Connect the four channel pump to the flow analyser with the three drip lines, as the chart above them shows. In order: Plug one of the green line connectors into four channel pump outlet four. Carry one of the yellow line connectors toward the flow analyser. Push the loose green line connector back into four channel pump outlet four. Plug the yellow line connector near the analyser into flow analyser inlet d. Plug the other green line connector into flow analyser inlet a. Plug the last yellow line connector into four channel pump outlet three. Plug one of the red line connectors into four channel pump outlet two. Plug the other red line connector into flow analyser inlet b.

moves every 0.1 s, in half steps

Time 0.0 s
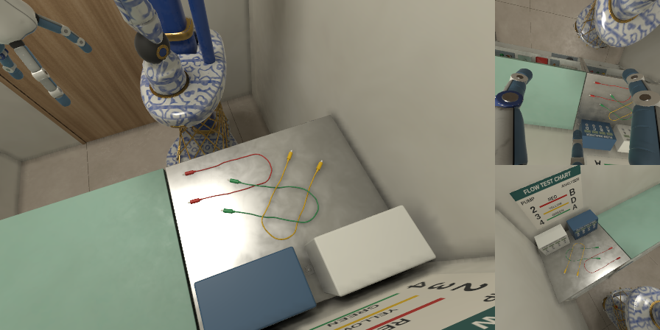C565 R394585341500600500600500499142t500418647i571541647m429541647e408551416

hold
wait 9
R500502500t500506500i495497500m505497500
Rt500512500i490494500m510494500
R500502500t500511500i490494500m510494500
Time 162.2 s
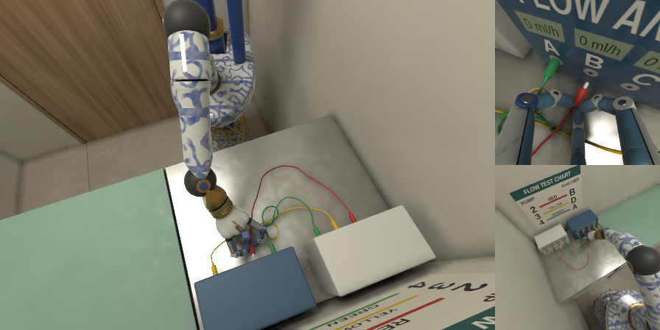C565 R489676268545575451411535472006t500486633i504509632m493506631e460579364

Rt500512493i491488490m511492491
Rt500510494i493490492m509493493
hold
hold
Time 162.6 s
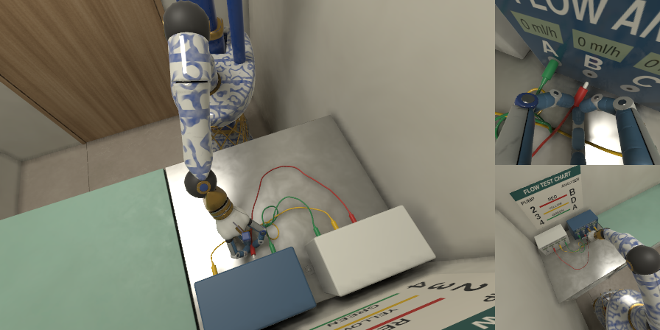C565 R490676268545575451411535472006t500486633i504509632m493506631e460579363

R500500500502498500500
R500498498504496501500
R503496496508494501500
R503494496512494504500
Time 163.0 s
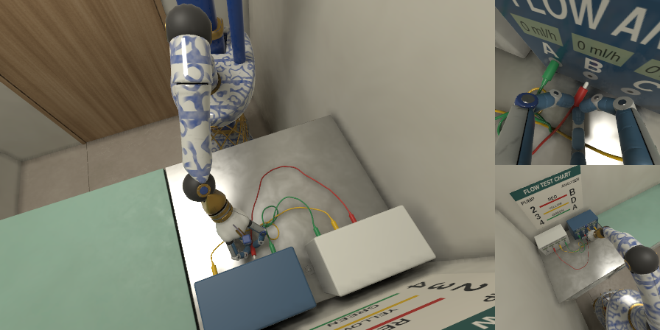C565 R490676267546577455411535470006t500486633i505509632m493506631e461580363

R501492496509496505500
R501494494506498503500
R501494492
R503496490
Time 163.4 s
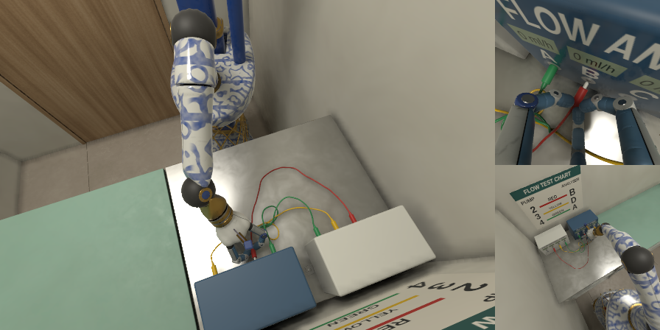C565 R490675266545579459411535470006t500486633i505509632m493506631e463582362

R503496492
R501498496
R498496498494502499500
R498494498486504496500t500511493i492489491m511492491
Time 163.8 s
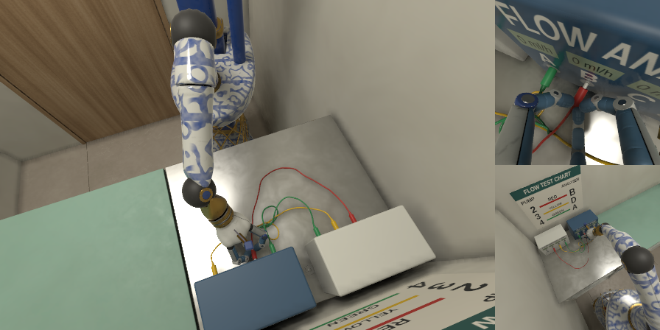C565 R490674265545578456411535470006t500486633i504509632m493506631e463582362

R496490497481506491500t500512492i490488489m512491489
R494488497477508491500t500514491i489487487m514491488
R494486497475510490500m514491488
R494486497473512490500
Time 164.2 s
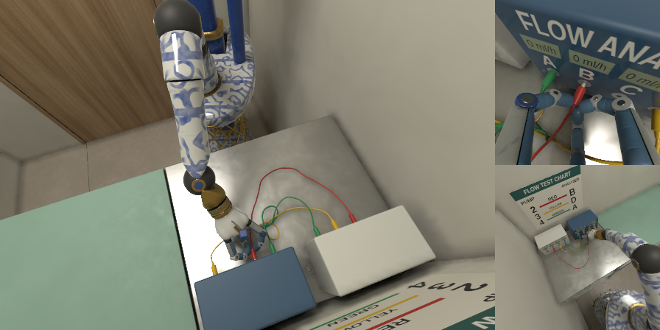C565 R490672265547566441412535470006t500485634i503509631m492505631e456578364

R494488497481508493500
R496496497492504499500
R499498496
hold
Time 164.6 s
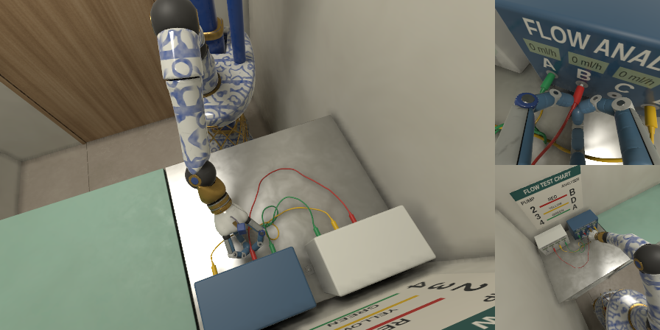C565 R489671265546562436411535470006t500485634i503509631m492505631e455577365

hold
hold
R501500492
R501500490
R502500486
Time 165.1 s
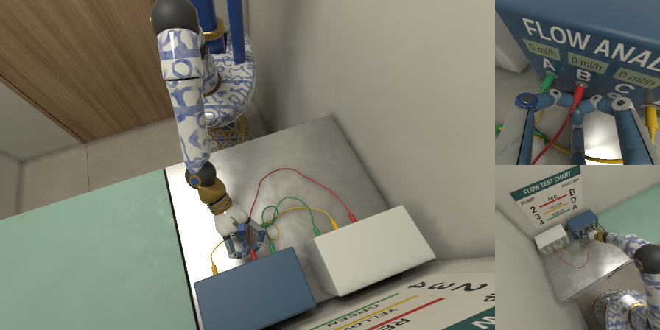C565 R489671265546562436411535470006t500485634i503509631m492505631e455577364

R503500482
R505500482
R504500484
hold
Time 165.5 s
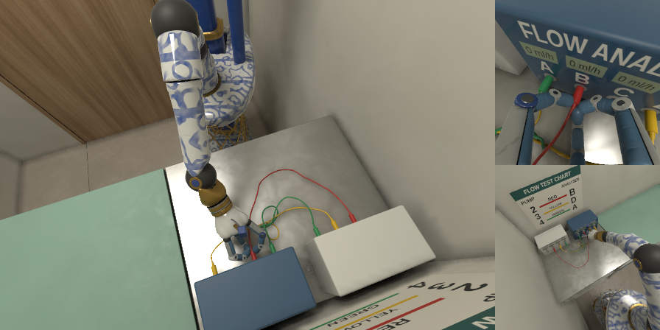C565 R490671264546562436411535470006t500485634i502509631m492505631e455578363

hold
R501500490
R501500492
R499500496
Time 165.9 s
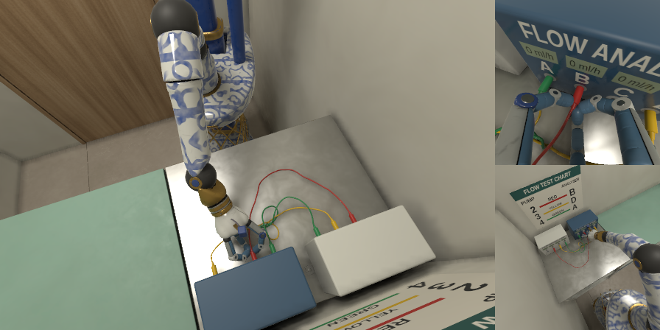C565 R490671264546562436411535470006t500485634i502509631m492505631e455578364

R498500498
hold
hold
R500500500500500500500
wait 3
Rt500514491i490491490m513492490
Rt500503498i502498499m502499499
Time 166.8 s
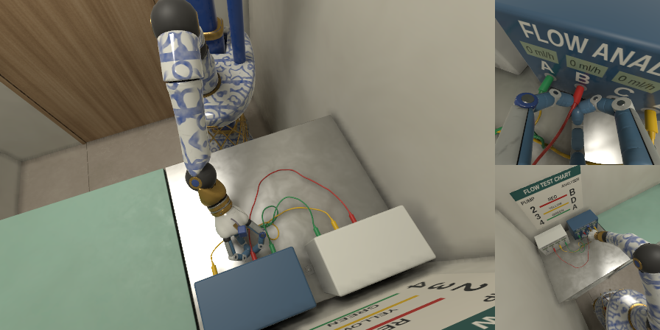C565 R490671264546562436411535470006t500485634i503509631m492505631e455577364

Rt500488504i519508507m484509507
Rt500480505i528513508m475514509
Rt500480504i526510507m474514508
Rm486508503
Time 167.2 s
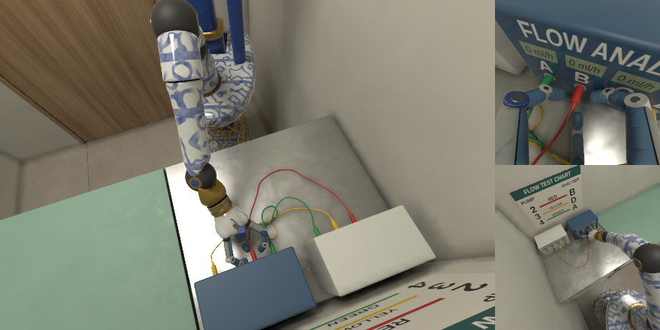C565 R489671264546562436411535470047t500468638i524518638m472516639e455577364

Ri510502501
Ri510501501
Ri511501501
Ri512501502
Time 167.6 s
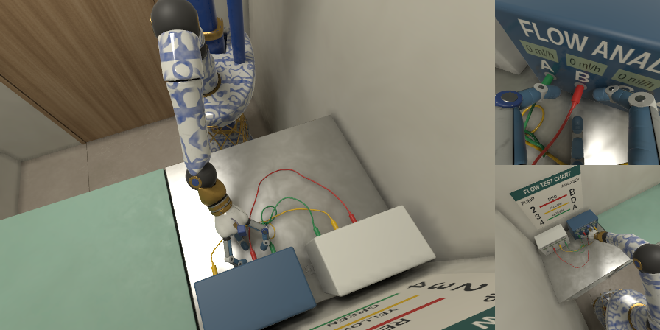C565 R489671264546562436411535470056t500463638i527518638m467519640e455577364

R500498498i512501502
R496494501t500499501i513501502
R493488509502500502500
R489476521507500509500i511502502
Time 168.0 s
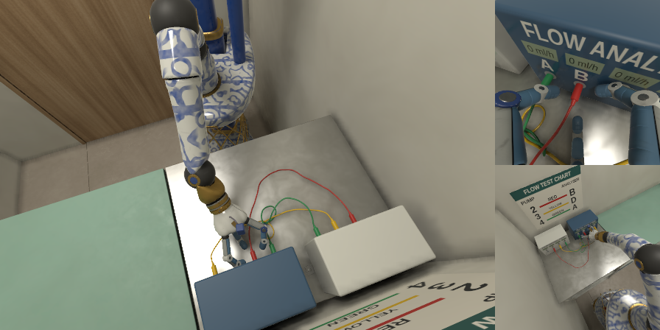C565 R488670265545562436411535471061t500462639i535518640m467519640e454576365

R492468529512498518500i507502501
R495462534516500527500i497500500e532468547
R497460532519502533500i493499499e571476555
R503450539523502540500i492499499e590486561
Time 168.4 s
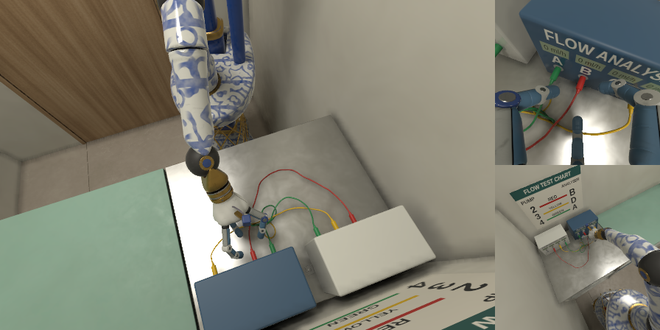C565 R487663272533575443406521473063t500462639i538520640m467519640e460569375

R503440549526502544500
R503430561519498537500
R506428572509492522500
R506438568505492509500
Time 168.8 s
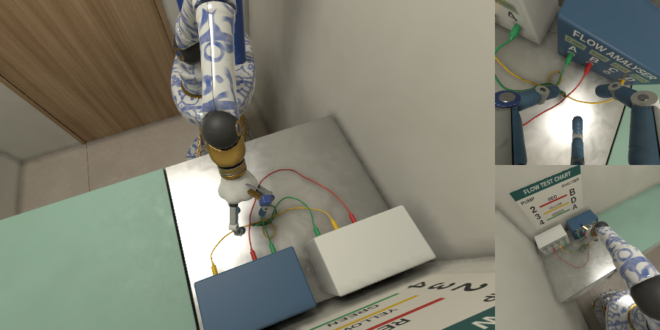C565 R487649285515587453404502472060t500462639i533519640m467519640e471564390

R508454556503492505500
R507470537
R503478521
R501486508
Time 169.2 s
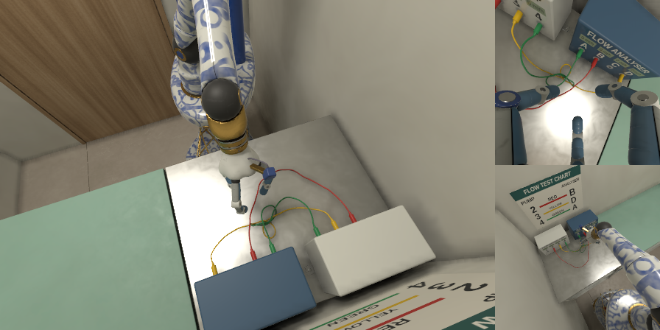C565 R488641293515588455405500469060t500462639i533519640m467519640e468560398

hold
hold
hold
hold
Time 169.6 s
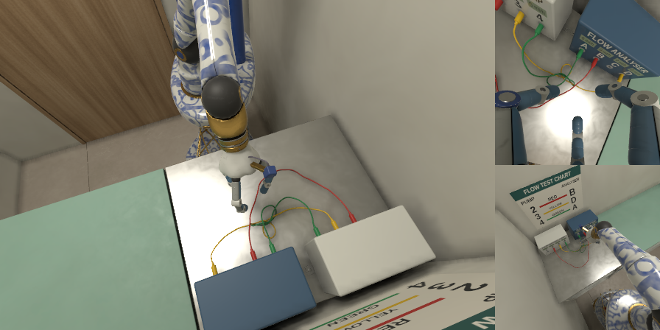C565 R489640294515588455405500469060t500462639i533519640m467519640e468560399

hold
hold
hold
hold
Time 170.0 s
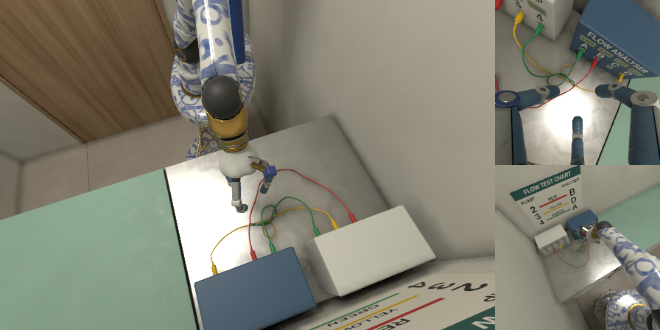C565 R489640294515588455405500469060t500462639i533519640m467519640e468560399

done
